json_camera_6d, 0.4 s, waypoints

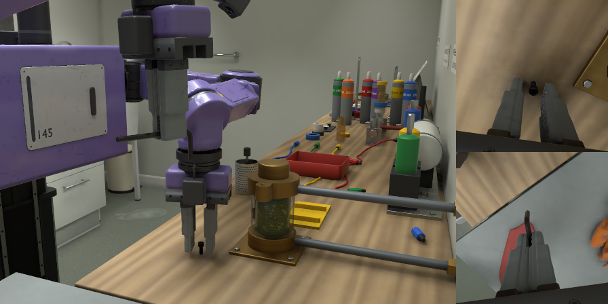R -63 -27 492, 2 97 23, 69 16 -71, 4. L -44 143 723, 0 98 22, 99 4 -14, 22. Base. Camera 323, 0 -98 -22
{"right": {"position": [-0.063, -0.027, 0.492], "rotation": [0.726, -0.173, 0.665, 0.687, 0.157, -0.709], "gripper": 0.004}, "left": {"position": [-0.044, 0.143, 0.723], "rotation": [0.146, -0.216, 0.965, 0.989, 0.036, -0.142], "gripper": 0.022}, "base": [0.000, 0.000, 0.000]}

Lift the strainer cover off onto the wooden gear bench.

{"right": {"position": [-0.063, -0.027, 0.492], "rotation": [0.726, -0.172, 0.665, 0.687, 0.157, -0.709], "gripper": 0.000}, "left": {"position": [-0.042, 0.104, 0.714], "rotation": [0.146, -0.216, 0.965, 0.989, 0.036, -0.142], "gripper": 0.058}, "base": [0.000, 0.000, 0.000]}
